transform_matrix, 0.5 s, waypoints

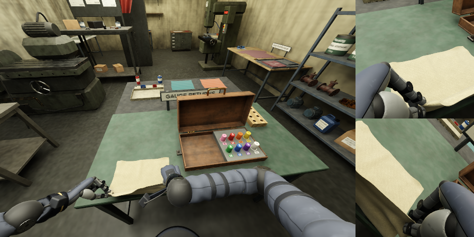R 341 46 105, 0 0 -100, 94 34 0, 0, tips 17 38 126, 22 51 126, 4 50 126, -13 47 122, -27 49 110. L 298 306 111, -1 -56 -83, -100 -7 5, 0, tips 15 -36 126, 24 -49 125, 7 -50 125, -10 -43 56, -22 -42 51. Base. Head 0 42. Camera 134 0 682, 74 0 -67, 0 -100 0
right matrix: -0.338 0.941 0.000 0.341 0.941 0.338 0.001 0.046 0.001 0.001 -1.000 0.105; gripper: 0.000; thumb: 0.017 0.038 0.126; index: 0.022 0.051 0.126; middle: 0.004 0.050 0.126; ring: -0.013 0.047 0.122; little: -0.027 0.049 0.110
left matrix: 0.086 -0.996 -0.006 0.298 -0.826 -0.068 -0.560 0.306 0.558 0.053 -0.828 0.111; gripper: 0.000; thumb: 0.015 -0.036 0.126; index: 0.024 -0.049 0.125; middle: 0.007 -0.050 0.125; ring: -0.010 -0.043 0.056; little: -0.022 -0.042 0.051
base: 0.000 0.000 0.000
head: 0.003 0.733

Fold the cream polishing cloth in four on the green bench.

right matrix: -0.309 0.951 -0.014 0.383 0.949 0.307 -0.070 0.059 -0.062 -0.034 -0.997 0.097; thumb: 0.016 0.055 0.120; index: 0.020 0.042 0.122; middle: 0.004 0.046 0.123
left matrix: 0.100 -0.995 -0.011 0.344 -0.819 -0.076 -0.569 0.321 0.565 0.065 -0.823 0.100; thumb: 0.016 -0.053 0.119; index: 0.021 -0.041 0.123; middle: 0.006 -0.045 0.122; little: -0.021 -0.041 0.051
head: 0.005 0.733
